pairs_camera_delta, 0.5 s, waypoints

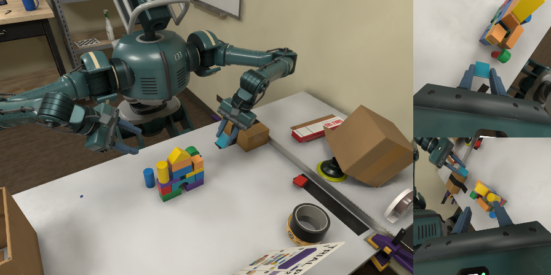R -193 9 752, 63 34 70, -3 91 -41, 50. L 59 0 925, -36 77 53, -76 -57 30, 33. Base. Camera 744, 0 -78 -63

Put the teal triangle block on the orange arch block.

R: position x=+76 y=-61 z=+60 rotation rx=-4.7 ry=-0.7 rz=-29.5 | L: position x=-87 y=-68 z=-68 rotation rx=-21.5 ry=-9.3 rz=+30.5 grip=-33 | base forward=+0 left=+0 turn_left=+0.0
